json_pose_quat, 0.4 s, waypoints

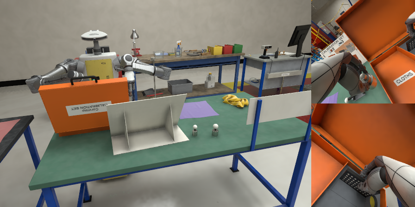R 659 -97 93, 0 -11 -99, 100 0 0, 6, tips 16 38 135, 25 60 136, 6 61 136, -11 43 71. L 582 202 180, 0 0 -100, -100 0 0, 23, tips 15 -28 134, 27 -69 136, 7 -67 135, -11 -46 60. Base. Camera 1903 123 630, -91 18 -38, 21 98 -5
{"right": {"position": [0.659, -0.097, 0.093], "rotation": [0.038, 0.705, 0.707, -0.039], "gripper": 0.006, "thumb": [0.016, 0.038, 0.135], "index": [0.025, 0.060, 0.136], "middle": [0.006, 0.061, 0.136], "ring": [-0.011, 0.043, 0.071]}, "left": {"position": [0.582, 0.202, 0.180], "rotation": [0.001, -0.708, 0.706, -0.002], "gripper": 0.023, "thumb": [0.015, -0.028, 0.134], "index": [0.027, -0.069, 0.136], "middle": [0.007, -0.067, 0.135], "ring": [-0.011, -0.046, 0.060]}, "base": [0.000, 0.000, 0.000]}

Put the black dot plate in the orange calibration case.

{"right": {"position": [0.659, -0.098, 0.092], "rotation": [0.028, 0.706, 0.707, -0.032], "gripper": 0.000, "thumb": [0.019, 0.047, 0.133], "index": [0.025, 0.056, 0.134], "middle": [0.006, 0.056, 0.134], "ring": [-0.011, 0.043, 0.072]}, "left": {"rotation": [0.001, -0.709, 0.706, 0.000], "gripper": 0.009, "thumb": [0.014, -0.048, 0.129], "index": [0.024, -0.054, 0.130], "middle": [0.007, -0.062, 0.133], "ring": [-0.011, -0.045, 0.060]}, "base": [0.000, -0.001, 0.000]}
